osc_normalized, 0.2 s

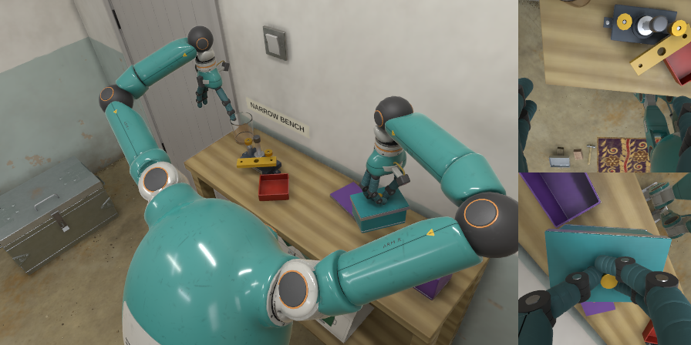R 389 -192 1104, -2 1 -100, -87 50 2, 0, tips 0 -10 144, 12 0 145, -12 14 147. L 399 407 1132, 0 1 -100, 0 -100 -1, 126, tips 0 75 145, 12 -74 147, -12 -74 147. Base. Camera -232 -498 1812, 48 57 -67, 68 -72 -13

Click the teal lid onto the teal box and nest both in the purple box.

[0.011, -0.089, 0.086, 0.001, 0.000, -0.221, 1.00, 0.000, 0.000, 0.000, 0.000, 0.000, 0.000, 0.000, 0.000, 0.000, 0.000, 0.000, 0.000, 0.000, 0.000, 0.000, -1.00, 0.000, 0.000, 0.000, 0.000, 0.000, 0.000, 0.000, 0.000, 0.000, 0.000, 0.000, 0.000]
